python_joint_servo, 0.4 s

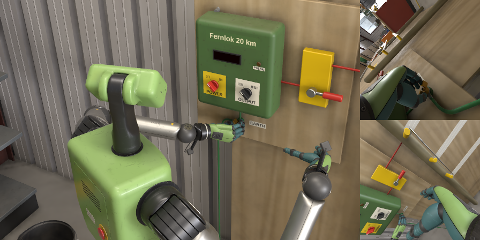R joints 28 19 0 117 59 -74 80, 564 -121 1164, 14 98 -14, 94 -18 -29, 96, tips 15 -12 123, 21 106 124, 4 106 125, -13 107 122, -28 104 102. L joints 42 60 -64 99 -36 -21 4, 670 322 983, 93 35 0, -34 91 24, 19, tips 16 -30 124, 21 -65 126, 4 -63 125, -12 -64 122, -28 -66 109. Camera -403 -975 2081, 45 71 -54, 83 -56 -4
right.servo_j([0.488, 0.325, -0.001, 2.036, 1.024, -1.299, 1.396])
right.gripper.move(0.096)
right.move_thumb(0.015, -0.012, 0.123)
right.move_index(0.021, 0.106, 0.124)
right.move_middle(0.004, 0.106, 0.125)
right.move_ring(-0.013, 0.107, 0.122)
right.move_little(-0.028, 0.104, 0.102)
left.servo_j([0.740, 1.047, -1.124, 1.723, -0.626, -0.368, 0.069])
left.gripper.move(0.019)
left.move_thumb(0.016, -0.030, 0.124)
left.move_index(0.021, -0.065, 0.126)
left.move_middle(0.004, -0.063, 0.125)
left.move_ring(-0.012, -0.064, 0.122)
left.move_little(-0.028, -0.066, 0.109)

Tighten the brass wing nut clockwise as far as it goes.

right.servo_j([0.488, 0.324, -0.002, 2.036, 1.023, -1.298, 1.396])
left.servo_j([1.214, 1.043, -1.618, 1.781, 0.098, -0.643, -0.799])
left.gripper.move(0.006)
left.move_thumb(0.014, -0.031, 0.125)
left.move_index(0.022, -0.062, 0.125)
